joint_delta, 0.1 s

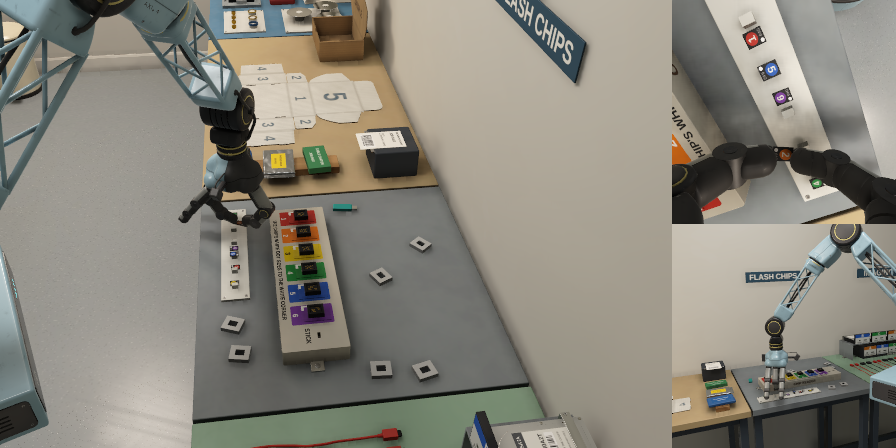R joints -9 37 21 111 -22 35 -88, 614 267 44, 0 0 -100, -68 74 0, 11, tips 0 -19 158, 30 117 164, 0 15 160, -30 114 165. Torso joints 511. Camera 258 -768 899, 39 68 -62, 87 -49 1

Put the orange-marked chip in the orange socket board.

R471490442482566511676489t500501499i500498501m500497498r500497502
